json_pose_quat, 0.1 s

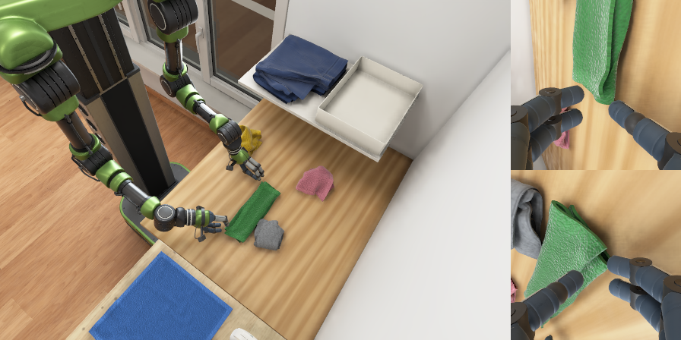R 521 -61 47, 41 45 -79, -53 -59 -61, 21, tips 0 -20 146, 12 18 146, -12 19 146. L 484 199 52, 83 5 -56, -56 -3 -83, 22, tips 0 20 145, 12 -19 146, -12 -19 146. Base. Camera 870 -376 1241, -30 43 -85, 77 64 5
{"right": {"position": [0.521, -0.061, 0.047], "rotation": [0.301, -0.884, 0.338, -0.117], "gripper": 0.021, "thumb": [0.000, -0.020, 0.146], "index": [0.012, 0.018, 0.146], "middle": [-0.012, 0.019, 0.146]}, "left": {"position": [0.484, 0.199, 0.052], "rotation": [0.343, -0.643, 0.606, -0.319], "gripper": 0.022, "thumb": [0.000, 0.020, 0.145], "index": [0.012, -0.019, 0.146], "middle": [-0.012, -0.019, 0.146]}, "base": [0.000, 0.000, 0.000]}

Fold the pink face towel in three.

{"right": {"position": [0.503, -0.076, 0.071], "index": [0.012, 0.018, 0.147]}, "left": {"position": [0.464, 0.200, 0.076], "middle": [-0.012, -0.019, 0.147]}}
